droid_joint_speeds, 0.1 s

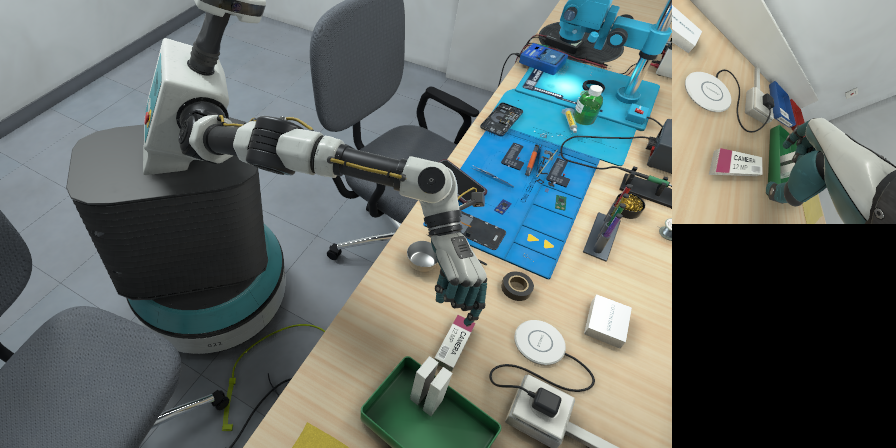R joints -8 130 41 -88 63 -138, 534 -752 110, -25 -34 -91, 33 -91 25, 37, tips 15 11 124, 15 82 125, 6 43 74, -10 41 66, -22 39 60. Torso joints 41. Camera 215 -1191 911, 15 64 -75, 97 -23 -1

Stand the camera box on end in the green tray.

[-0.57, 0.14, -0.34, 0.52, -0.25, -1.14, 0.62, 0.000, 0.000, 0.000, 0.000, 0.000, 0.000, 0.000, 0.000, 0.000, 0.000, 0.000, 0.000, 0.000, 0.000, 0.000, 0.000]
